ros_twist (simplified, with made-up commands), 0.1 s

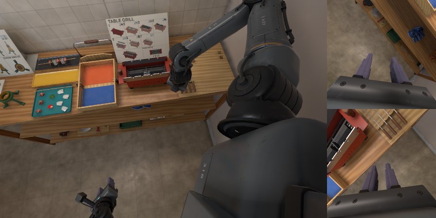R 263 -444 242, 13 -23 -97, -99 5 -14, 22. L 388 126 211, 43 -25 -87, -35 -93 10, 46. Base. Head -69 69. Camera 180 -52 932, 13 -34 -93, -93 -36 0

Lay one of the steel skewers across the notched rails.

right_twist: {linear: {x: -0.009, y: -0.086, z: -0.081}, angular: {x: -0.19, y: 0.02, z: 0.35}}
right_gripper: {position: 0.022}
left_twist: {linear: {x: 0.000, y: 0.000, z: 0.000}, angular: {x: 0.00, y: 0.00, z: 0.00}}
left_gripper: {position: 0.046}
cmd_vel: {linear: {x: 0.000, y: 0.000}, angular: {z: 0.00}}
head: {pan: 0.00, tilt: 0.00}
